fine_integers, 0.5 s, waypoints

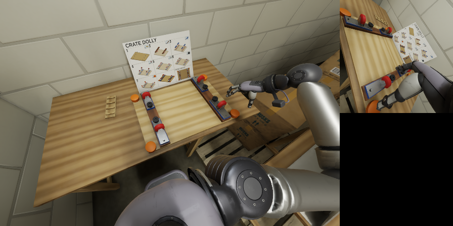R 295 -439 191, 0 0 -100, 91 42 0, 81, tips 13 -11 103, 20 88 105, 6 90 105, -8 34 56. Base. Head -23 57. Camera 114 -30 591, 50 -21 -84, -39 -92 0
29543,-43861,19076,-16954,-26413,40,8060,1258,-1082,10304,1956,8787,10474,577,8986,10511,-822,3398,5572,0,0,0,-3983,9994

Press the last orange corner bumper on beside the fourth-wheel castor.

done
